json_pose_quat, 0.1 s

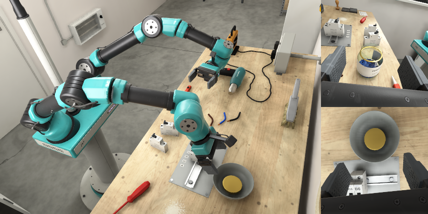R 880 -199 1054, 46 0 -89, 1 -100 0, 94. L 695 203 1039, -25 -97 -7, -97 25 0, 94. Camera 987 -657 1735, -39 63 -68, 90 41 -13
{"right": {"position": [0.880, -0.199, 1.054], "rotation": [0.001, -0.971, -0.006, -0.237], "gripper": 0.094}, "left": {"position": [0.695, 0.203, 1.039], "rotation": [0.540, 0.447, -0.578, 0.418], "gripper": 0.094}}

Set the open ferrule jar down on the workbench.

{"done": true}
